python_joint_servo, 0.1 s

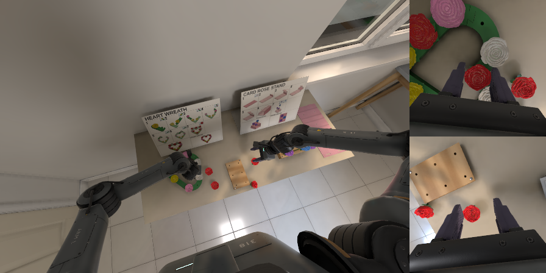R joints 74 74 -123 111 -32 -6 -140, 317 -344 108, 7 29 -95, 97 -24 0, 57. L joints 46 17 -94 88 -58 -48 -50, 350 11 35, 17 -6 -98, -30 -96 1, 46. Torso joints 586. Base. Camera 214 -16 893, 35 -10 -93, -28 -96 0
right.servo_j([1.295, 1.300, -2.155, 1.933, -0.562, -0.110, -2.437])
right.gripper.move(0.057)
left.servo_j([0.805, 0.297, -1.635, 1.537, -1.017, -0.832, -0.875])
left.gripper.move(0.046)
torso.move(0.586)
base.move(0.000, 0.000, 0.000)

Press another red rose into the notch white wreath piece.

left.servo_j([0.805, 0.296, -1.636, 1.534, -1.013, -0.831, -0.877])
left.gripper.move(0.066)
